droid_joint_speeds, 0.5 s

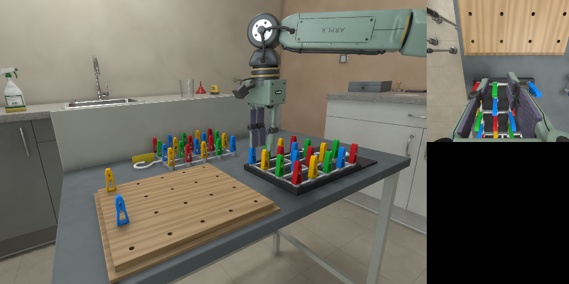R joints 53 111 -77 107 -66 96 -55, 671 40 125, 1 -1 -100, 92 39 0, 34. Torso joints 545. Camera 146 228 281, 96 -11 -27, -13 -99 -4

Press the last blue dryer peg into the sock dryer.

[-0.48, 0.02, 0.03, 0.11, 0.04, -0.03, 0.59, 0.71, 0.001]
